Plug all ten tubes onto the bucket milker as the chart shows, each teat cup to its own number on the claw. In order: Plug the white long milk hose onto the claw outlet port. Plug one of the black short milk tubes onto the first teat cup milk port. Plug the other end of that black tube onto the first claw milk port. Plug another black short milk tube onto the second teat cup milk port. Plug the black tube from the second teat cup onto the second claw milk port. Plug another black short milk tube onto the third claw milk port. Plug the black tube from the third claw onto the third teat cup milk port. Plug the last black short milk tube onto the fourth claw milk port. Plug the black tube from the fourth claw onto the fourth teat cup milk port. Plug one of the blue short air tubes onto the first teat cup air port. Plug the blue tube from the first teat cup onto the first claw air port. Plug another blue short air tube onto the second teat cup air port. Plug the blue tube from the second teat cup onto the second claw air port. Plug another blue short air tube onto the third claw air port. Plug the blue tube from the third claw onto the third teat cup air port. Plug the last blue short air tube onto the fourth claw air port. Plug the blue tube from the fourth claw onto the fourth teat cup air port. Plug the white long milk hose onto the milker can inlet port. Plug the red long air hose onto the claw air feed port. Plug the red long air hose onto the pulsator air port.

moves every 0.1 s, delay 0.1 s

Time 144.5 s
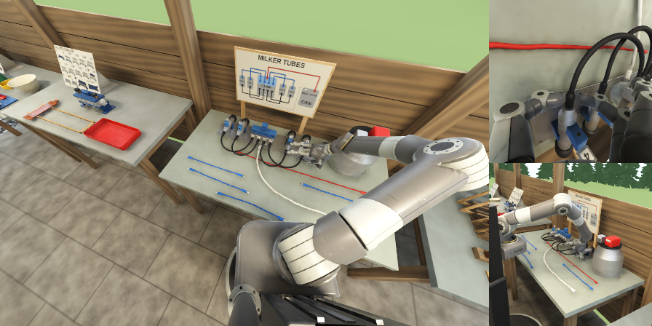C556 R586703392454584529420446528022t500476657i530614665m500522660r470615665e616580299 E502556

R481462474498491488500i500507495r500506495
R462465475499486485500i500504497r500504497
R447475482499483486500
R438488490499483489500i500501499
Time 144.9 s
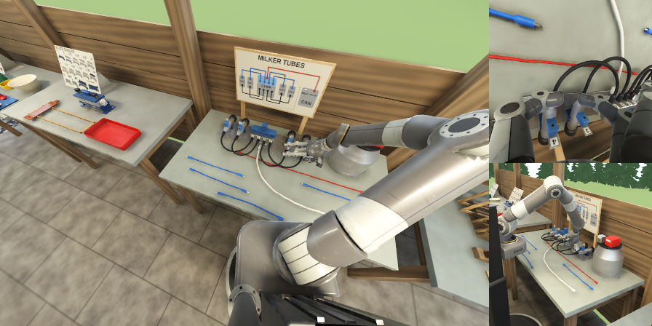C556 R575688381466592522408463514022t500476658i530624658m500522660r470625657e603558296 E502556

R434496496500482491500r500501499
R434499499501482492500
R434499499501482493500
R433499499500482494500
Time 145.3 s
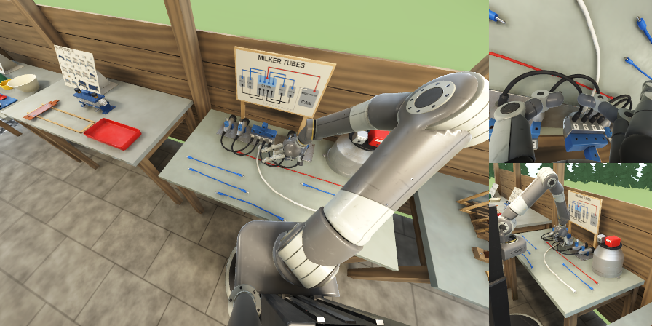C556 R547687380474596515404476489022t500476658i530624657m500522660r470623658e584548304 E502556

R434499500500483494500
R435500500500483494500
R434500499500482495500
R434500499500482495500
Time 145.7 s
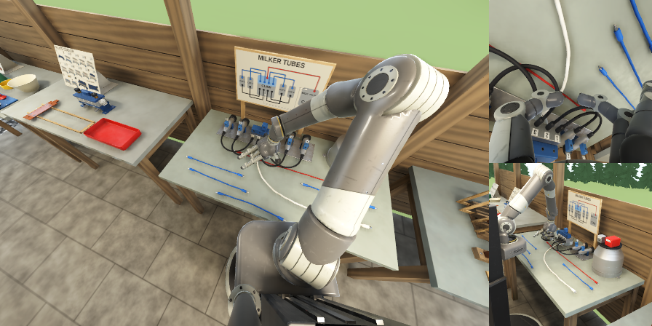C556 R518687380480598508408485463022t500476658i530624657m500522660r470623658e566545315 E502556

R434500500500482495500
R434499500499482495500
R434500499499482495500
R434500500499482496500
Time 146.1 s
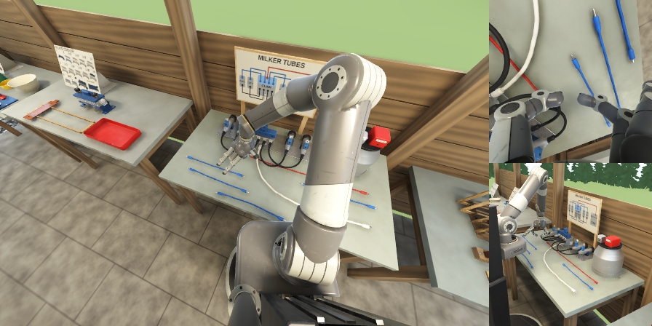C556 R489687379487599503421491439022t500476658i530624657m500522660r470623658e548548324 E502556

R434500500498483496500
R435500499498483496500
R435503499498483497500
R435508499499484498500
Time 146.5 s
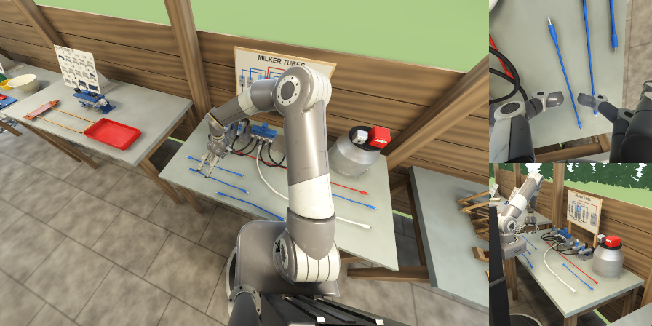C556 R460687379493600497440493420022t500476658i530624657m500522660r470623658e530557333 E502556

R438516500499487498500
R441523500499490499500
R448527500500492500500
R456528500501495500500
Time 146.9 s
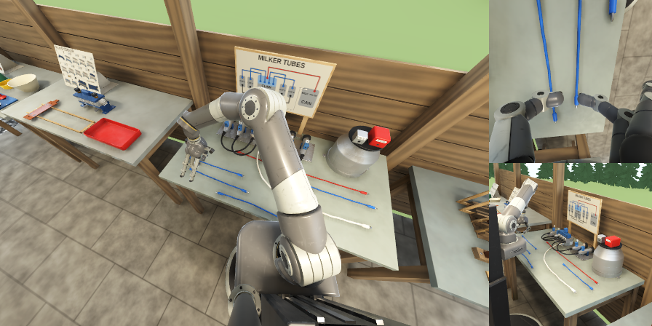C556 R433695379497600493456492411022t500476658i530624657m500522660r470623658e510572339 E502556

R466525499501497501500
R475519500501498501500
R486511501501499501500
R494504501
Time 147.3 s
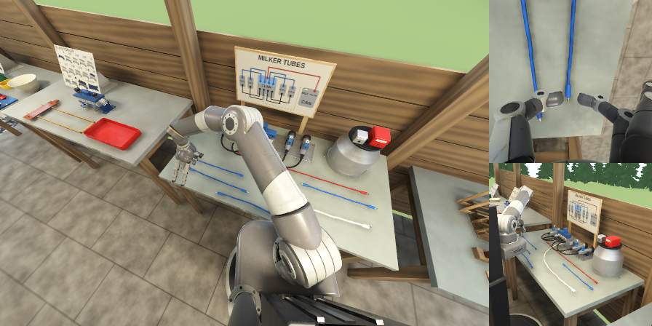C556 R419705379498600493461493408022t500476658i530624657m500522660r470623658e496586340 E502556

hold
hold
hold
hold
R501511499500500501500
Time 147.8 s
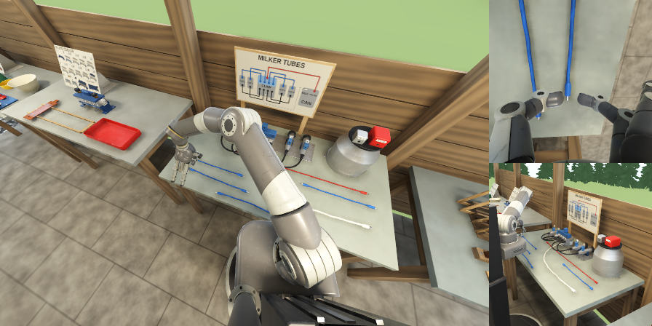C556 R419705379497600494461493408022t500476658i530624657m500522660r470623658e495588340 E502556

R502523499501499501500
R502527500
R501523500
R501513500500500501500
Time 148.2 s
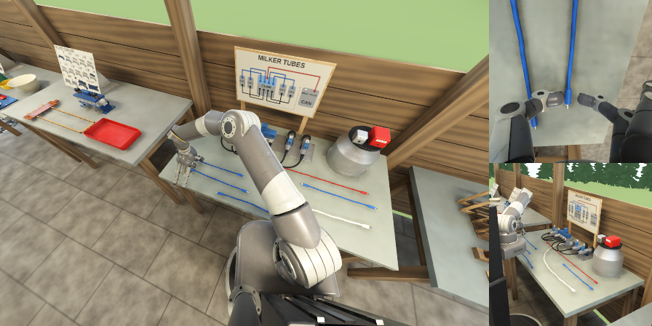C556 R419713379497600494461493408022t500476658i530624657m500522660r470623658e494592341 E502556

hold
Rt500499501
Rt500503501m500496500r500501499
Rt500504501
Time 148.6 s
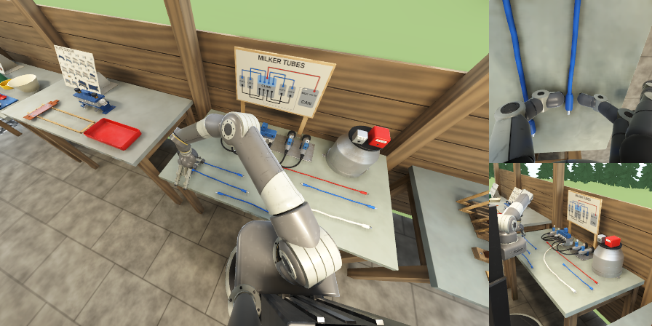C556 R419716379496600494462493408022t500477657i530624657m500522660r470623658e494594342 E502556

Rm500495501
Rt500503500m500495500r500502498
Rt500503501m500495500
Rm500495500
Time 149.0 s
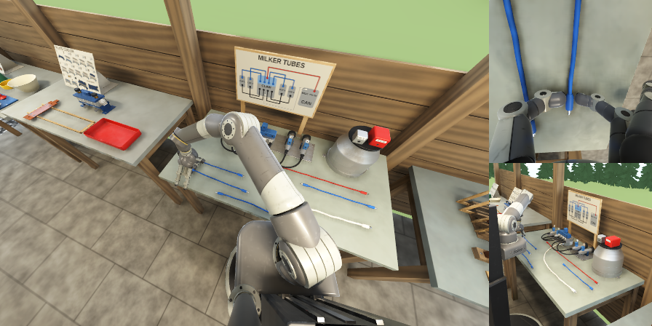C556 R419716379496600495462493408013t500481657i530624657m500517660r470622659e494594342 E502556

Rt500498501m500499500
Rt500504497i500497503m500490494r500501499
Rt500511493i500493506m500480487r500497502
Rt500517490i500493506m500474482r500493505
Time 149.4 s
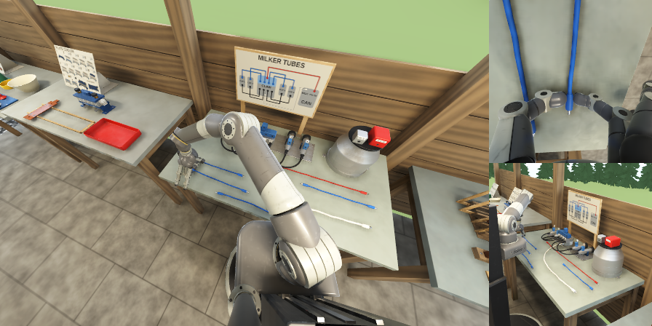C556 R419716379496600494462493408009t500481657i530624658m500513660r470622660e494594342 E502556

R500499499t500516491i500492506m500476484r500492506
R500492500t500517491i500492506m500475484r500495503
R500484500i500492506r500498501
R501478500i500492505m500474483
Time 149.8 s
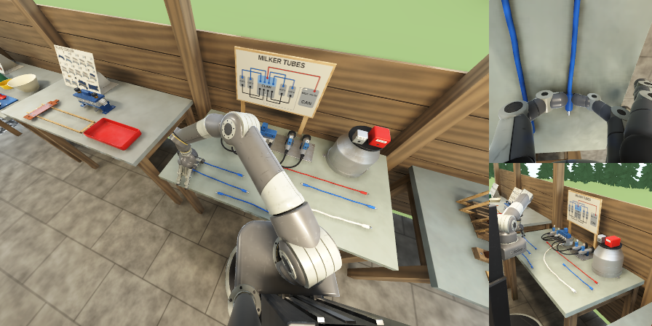C556 R419716379496600494462493408005t500483656i530616665m500512658r470610669e494593342 E502556

R500476500i500492505r500503498
R500484500
Ri500493504
R500500500
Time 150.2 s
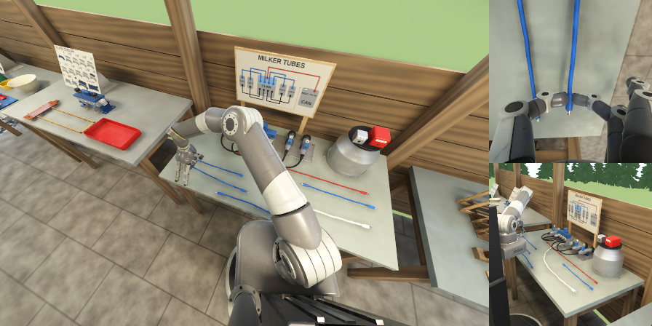C556 R419706379496600494462493408005t500484657i530605672m500512659r470604673e496587341 E502556

hold
hold
R500489500t500516490i500498501r500503498
R499477500
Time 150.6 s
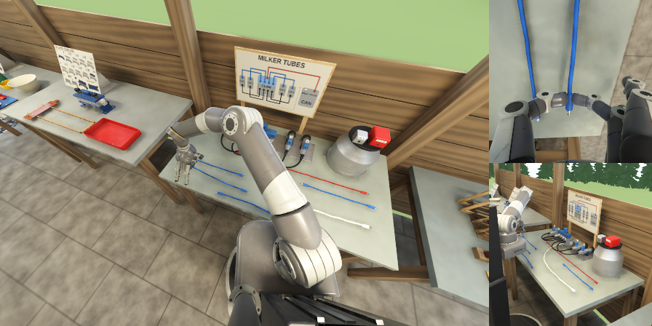C556 R419706379496600494462493408005t500484657i530600674m500512659r470605672e496587341 E502556

R499461501501501499500
R499448501
R498438501501502499500
R498434501501502498500
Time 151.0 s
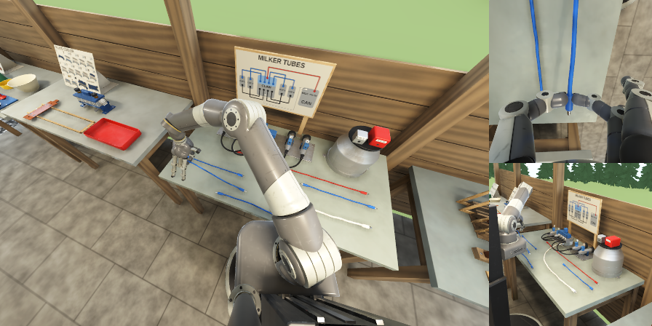C556 R419691379496600495461494408005t500484657i530599675m500512659r470605672e498578337 E502556

R497433501501501498500
R497432501501502498500
R498432501501502498500
R499432501501504499500
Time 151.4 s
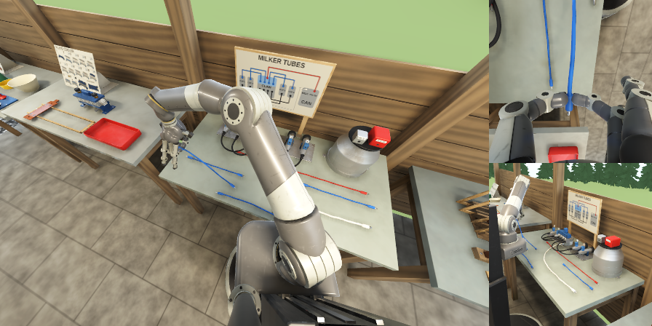C556 R418661380498600498458497409005t500484657i530599675m500512659r470605672e499565330 E502556

R504436505501513500500
R511443510502523501500
R518462514501532503500
R522483516500538505500e520486497
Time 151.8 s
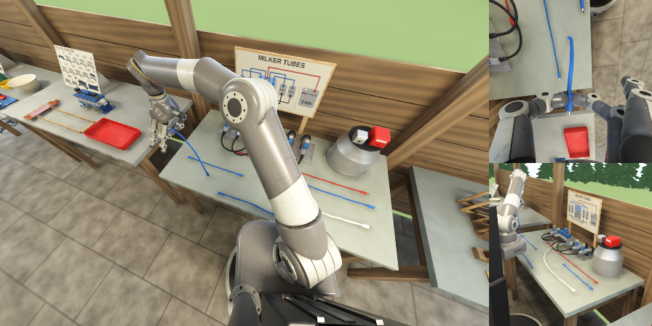C556 R419634382497600501442499419005t500484657i530599675m500512659r470605672e501556323 E502556

R524498517499540506500
R524503517498540506500
R524503517498540507500
R525505519497539508500
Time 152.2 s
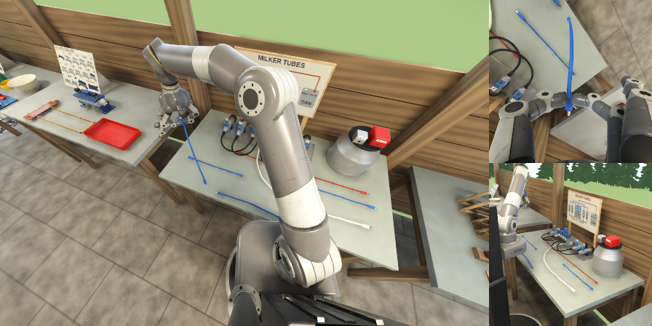C556 R429630389490599504406492466005t500484657i530599675m500512659r470605672e509550321 E502556

R528514527496537510500
R530523536497534512500
R529533543498525512500
R526539547500515512500
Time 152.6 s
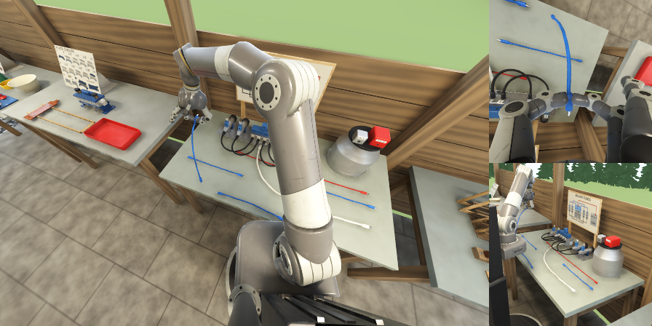C556 R441636401479597508405477522005t500484657i530599675m500512659r470605672e518548322 E502556

R523543549502507512500
R521545548504502511500
R519547546505500511500
R517549544505499511500
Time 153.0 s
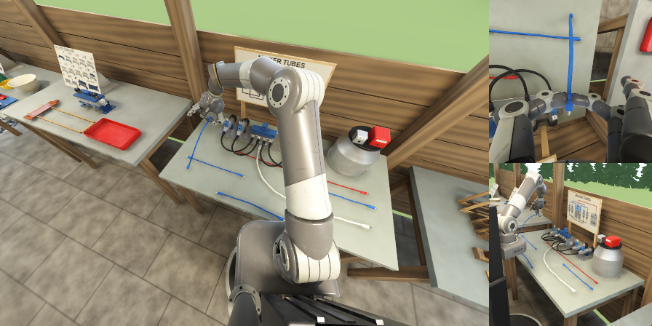C556 R451654422464592514415462536005t500484657i530599675m500512659r470605672e527559334 E502556

R516553540505499511500
R514557535505500510500
R512556527505500508500
R509552519503499506500
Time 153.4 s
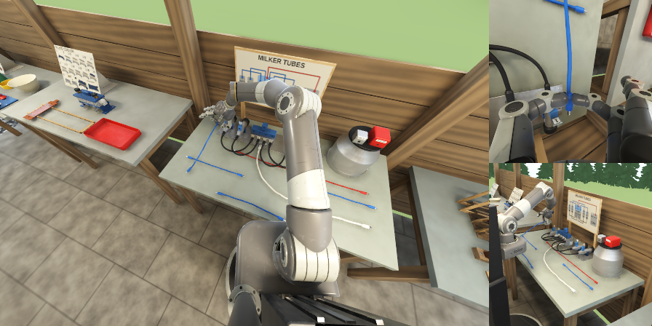C556 R458677439451585519421448533005t500484657i530599675m500512659r470605672e536579347 E502556

R506541512
R503529506502499502500
R501514501
R501504500501500500500
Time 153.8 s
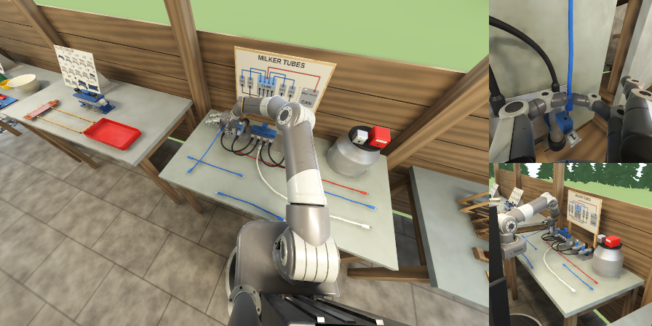C556 R461695445446582520424442531005t500484657i530599675m500512659r470605672e540595353 E502556

R500500500
hold
hold
hold
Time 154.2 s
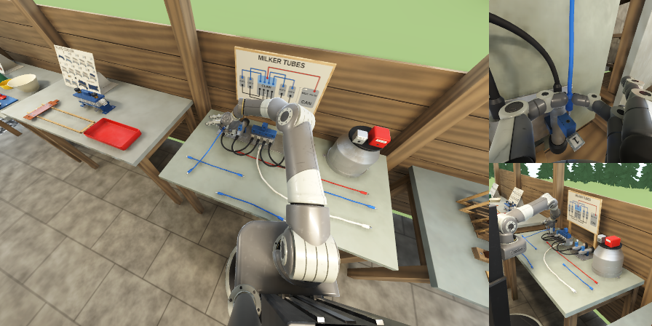C556 R461696446446582521424442530005t500484657i530599675m500512659r470605672e540596353 E502556

hold
hold
hold
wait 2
R503499504499500501500
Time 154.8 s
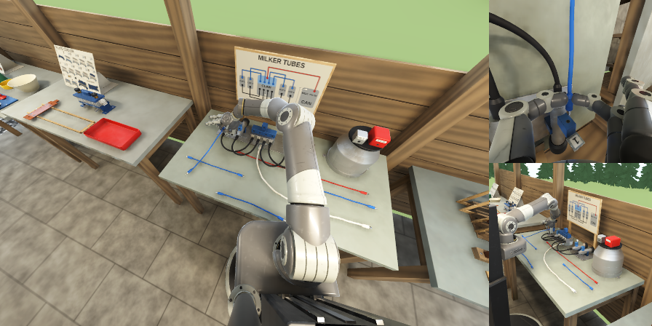C556 R461696446446582521424442530005t500484657i530599675m500512659r470605672e540596353 E502556

R505499508
R504500509500500501500t500517489i500499500m500475484
R502500507
R502500506i500498500
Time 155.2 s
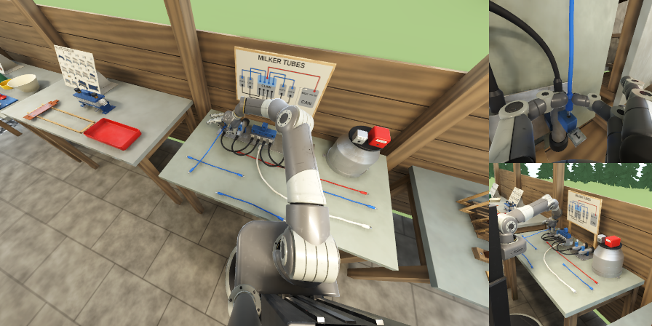C556 R462696449445581520425441531005t500484657i530598675m500512659r470605672e540599354 E502556

R502499506i500497501m500474483
R502500505
R502500505
R503499506
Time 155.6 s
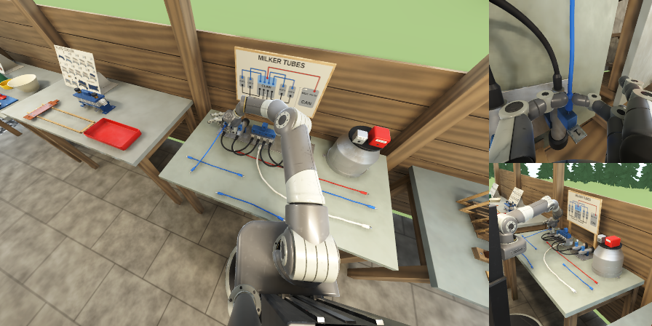C556 R463696451445581520425441531005t500484657i530595676m500512659r470605672e539601354 E502556

R504499508
R505499509
R505498509
R506498511
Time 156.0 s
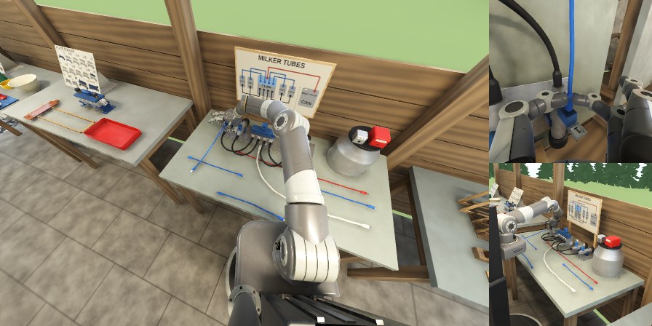C556 R464696453445581520425441531005t500484657i530595676m500512659r470605672e538603355 E502556

R507498512
hold
R506498509t500516490m500473481
hold
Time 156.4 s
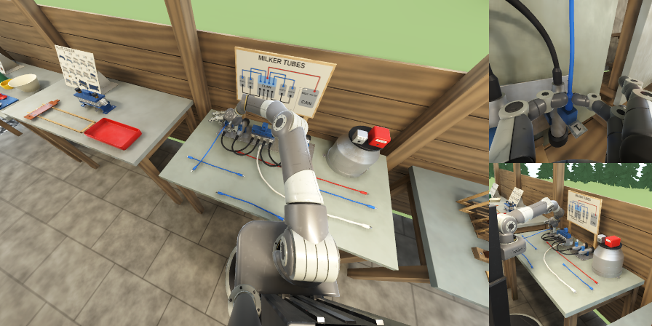C556 R464696454445581520425441531005t500484657i530595676m500512659r470605672e538605355 E502556

hold
R503499504
R500499499
R499499498
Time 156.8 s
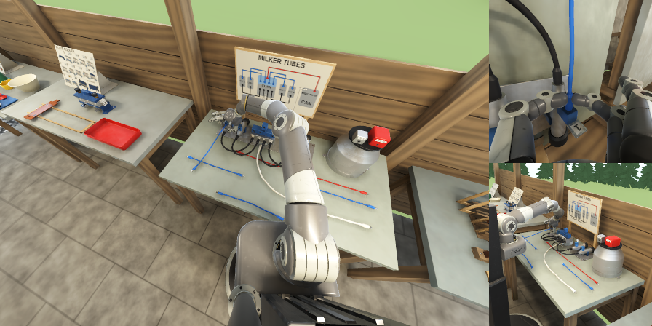C556 R464696453445581521425441531005t500484657i530595676m500512659r470605672e538604355 E502556

R499499498
R500499498
hold
R499499498
hold
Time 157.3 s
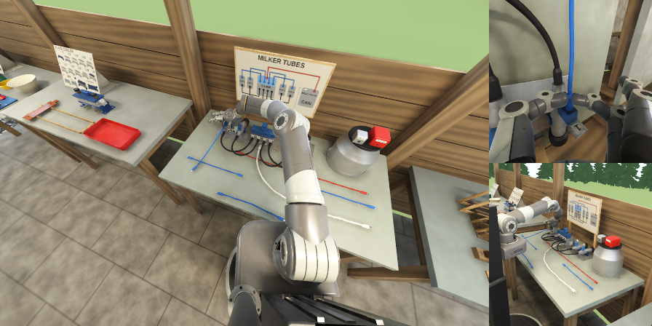C556 R464696453445581521425441531005t500484657i530595676m500512659r470605672e538603354 E502556

Rt500512493m500479487r500502499
Rt500504498m500492496r500501500
R499500498t500499500m500501500
R499500498t500498500m500502500r500499501
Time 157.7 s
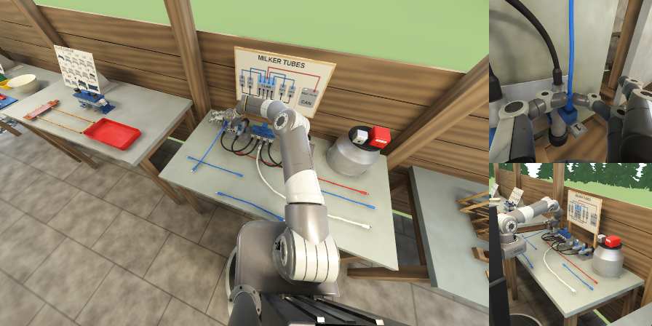C556 R464696453445581521425441530006t500483657i530595676m500512660r470606671e538603354 E502556

Rt500497499m500502499
Rt500496499m500503499
Rt500495500i500514492m500506500r500510493
Rt500497501i500517491
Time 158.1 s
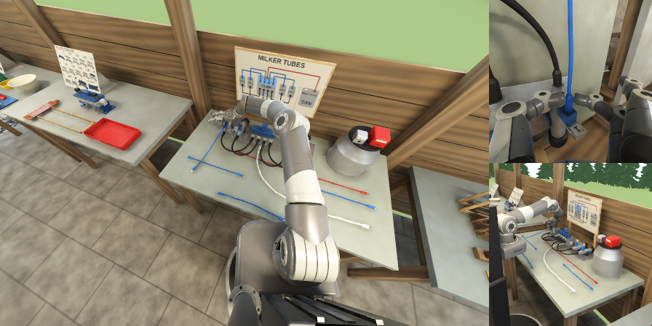C556 R463696452445581520425441531013t500479657i530595676m500516659r470605672e538603355 E502556

Rt500499501i500517490r500509493
Ri500514490r500509493
R501499499i500513490r500510492
R504492495r500508493
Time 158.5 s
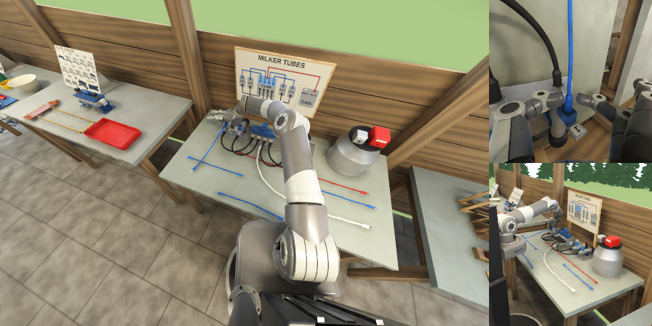C556 R463696452445581520425441531019t500477657i530616663m500520660r470618662e538603354 E502556

R506483489498502499500i500506496
R502474479492509496500
R494469470486516493500t500499500i500501499m500502500r500504496
R486472467482524492500
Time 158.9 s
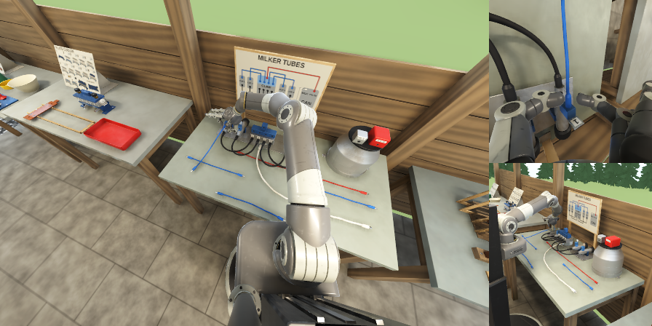C556 R464688446450584519427447542019t500477658i530624657m500520660r470621660e539592352 E502556

R484480469480530492500m500501500
R484490473481533494500r500503497
R483498476482535496500
R483502478484536497500
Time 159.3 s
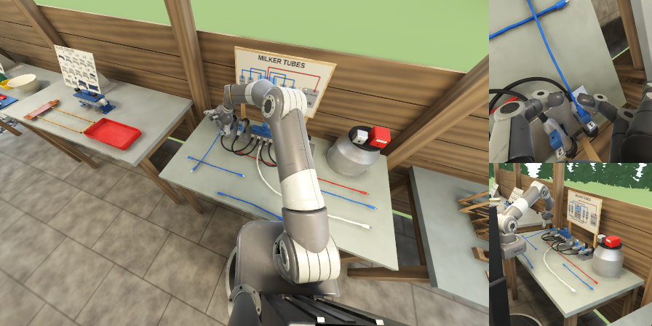C556 R458681433465593514453470583022t500477657i530624657m500522660r470621660e525575345 E502556

R483503479485536497500r500503497
R484503479486536497500
R484502479488536497500r500503497
R484503479489537497500r500503497
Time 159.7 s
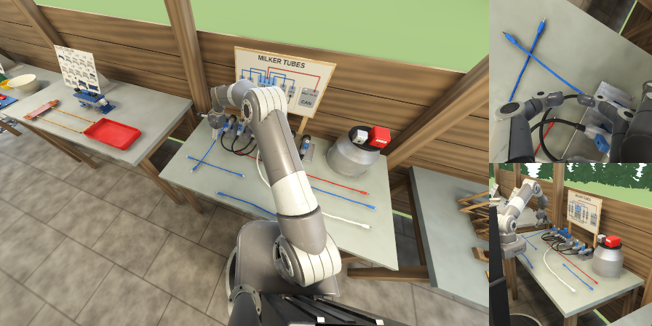C556 R451682424475596509505492600022t500477657i530624657m500522660r470619662e511572339 E502556

R484503479490537496500r500503497
R484503479490537496500r500506494
R484503479491537496500
R484503479492538495500e473504486
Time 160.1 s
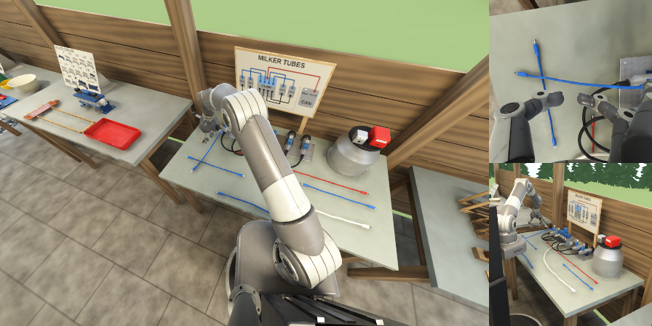C556 R444683414484599506559505581022t500477657i530624657m500522660r470618663e497570333 E502556

R484503479493538494500
R484504480494538494500
R484504479495538494500
R484504479496538494500
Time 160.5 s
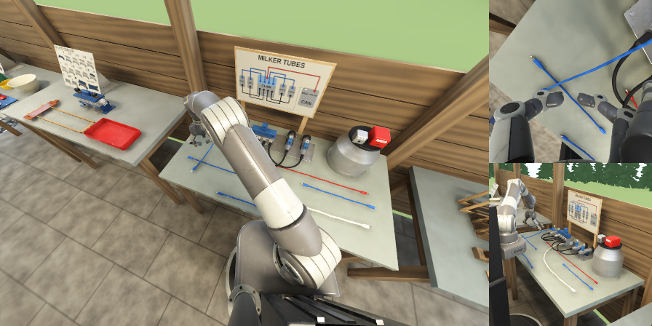C556 R438684406493600502591506541022t500477657i530624657m500522660r470619662e485572326 E502556

R484504479497538494500
R482512477498538494500
R481522475499536494500
R481533474499530495500
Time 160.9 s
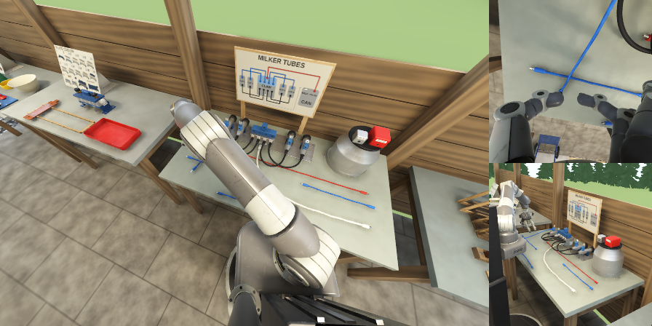C556 R430689395503600498597497476022t500477657i530624657m500522660r470619662e474577319 E502556

R483538477500522497500
R488533484500514499500
R492523490500508500500
R496511495
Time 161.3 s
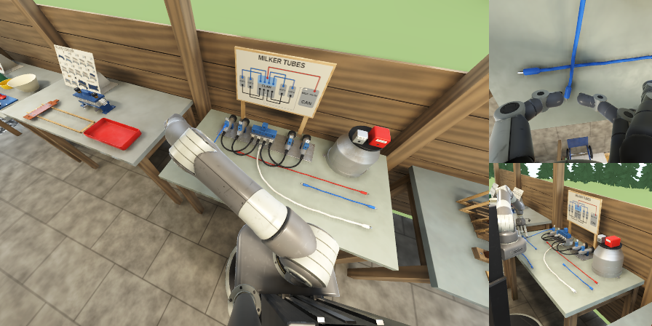C556 R424703387506600496585493448022t500477657i530624657m500522660r470619662e465587315 E502556

hold
hold
hold
hold
hold
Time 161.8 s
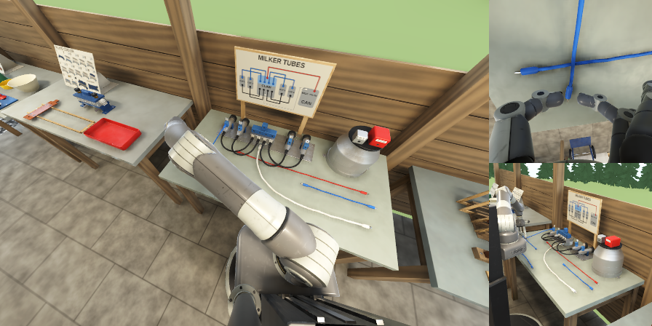C556 R423705386506600496584493447022t500477657i530624657m500522660r470619662e464588315 E502556

R500511497503505498500
R500522495506509496500
R500525495505507497500
R500522498
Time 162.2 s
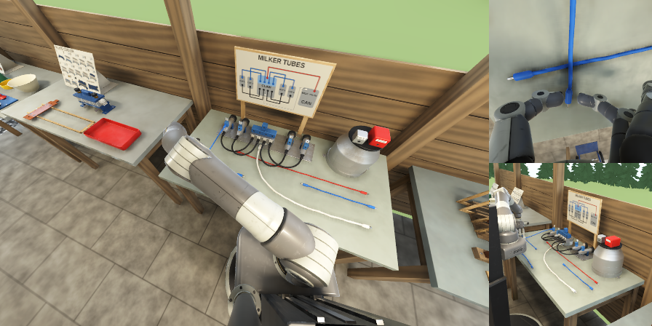C556 R423711385509600500579493440022t500477657i530624657m500522660r470619662e461591312 E502556

R501512500501501499500
R500504500
hold
Rt500504500m500496500
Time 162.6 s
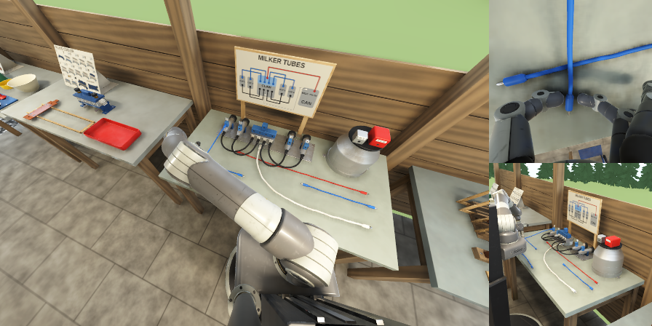C556 R423716385510599501578493438022t500477657i530624657m500522660r470619662e459595312 E502556

Rm500495500
Rt500504500m500495500
Rt500503500m500495500
Rt500503500m500495500
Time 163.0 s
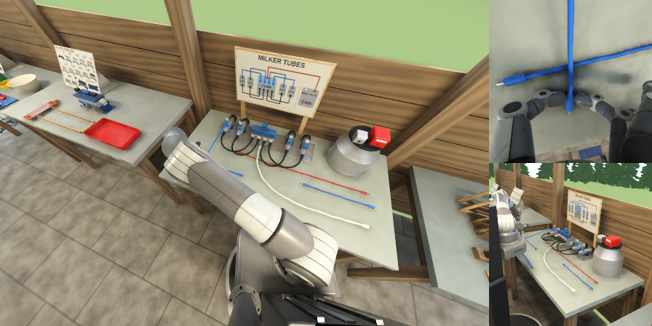C556 R423716384510599502578493438013t500480657i530624657m500517660r470619662e459595312 E502556

Rt500500501m500498500
Rt500505497i500497503m500490494r500504497
Rt500511493i500493506m500480487r500501499
R500499500t500517489i500493506m500474481r500496503
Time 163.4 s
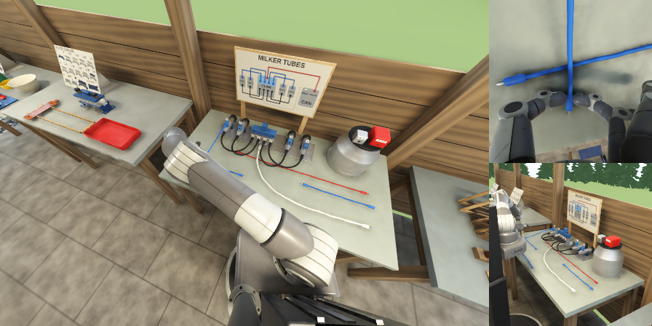C556 R423716384510599502578493438009t500481658i530624657m500514660r470620662e459595312 E502556

R500492500t500516490i500492506m500476484r500492506
R500484500t500517490i500492506m500474484r500492506
R501477500i500492506r500492506
R501476500i500492505r500492505
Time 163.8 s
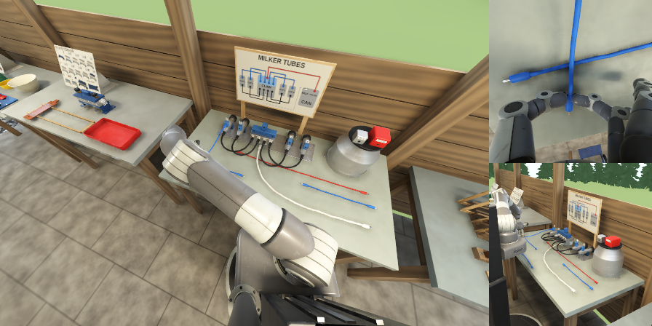C556 R423711384510599502578493438006t500483657i530613666m500512659r470613667e460593311 E502556

R500484500i500492505r500493505
Ri500492505r500495503
Ri500492505r500496502
Ri500494503r500500499
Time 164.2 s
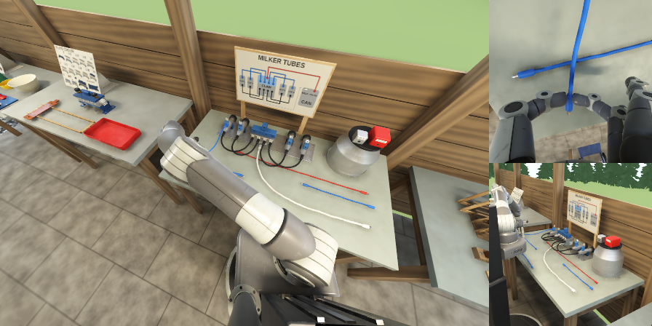C556 R423706384510599502578493438006t500483657i530603673m500512659r470604672e460588310 E502556

Ri500497501r500498501
Ri500498500r500496502
Ri500497501r500494503
hold
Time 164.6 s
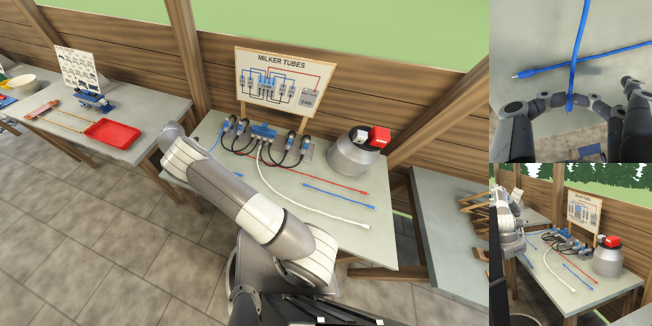C556 R423706384510599502578493438006t500483657i530598675m500512659r470601674e460589310 E502556

hold
R509494501499493501500t500517489i500498501r500497501
R518488502498486501500
R530480505498477502500
